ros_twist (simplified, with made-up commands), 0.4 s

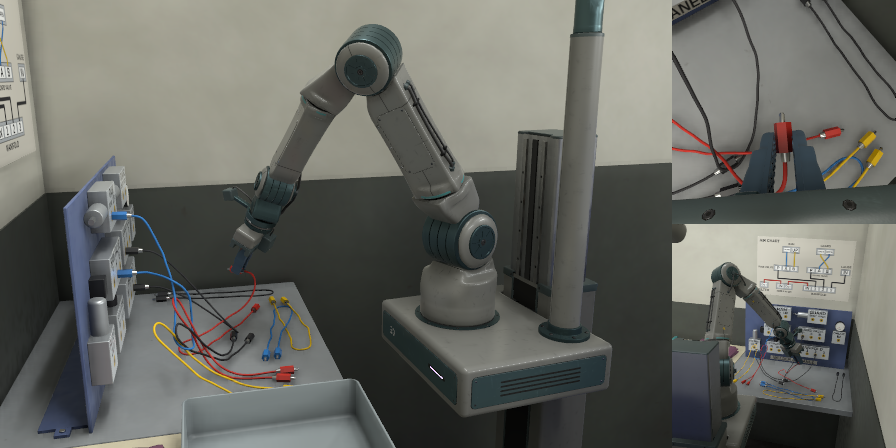R 439 -299 144, 30 -42 -86, -63 -76 16, 14. Base. Camera 648 1034 555, -30 -92 -23, -95 31 -1

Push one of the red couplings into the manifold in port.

twist: {linear: {x: 0.094, y: 0.064, z: -0.011}, angular: {x: -0.11, y: 0.02, z: 1.25}}
gripper: {position: 0.000}
cmd_vel: {linear: {x: 0.000, y: 0.000}, angular: {z: 0.000}}
